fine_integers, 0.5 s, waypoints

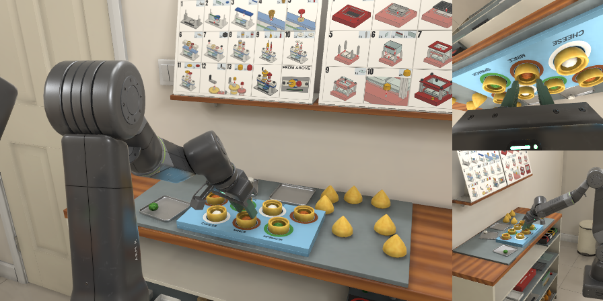R 565 -114 891, 45 -28 -85, 53 85 0, 34. Base. Camera -307 -278 1385, 91 22 -35, 22 -98 -4
56520,-11389,89117,7121,24974,-2037,3382,0,0,0

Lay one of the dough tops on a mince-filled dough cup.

56966,-15956,90161,6473,26345,-1641,5982,4,1,0
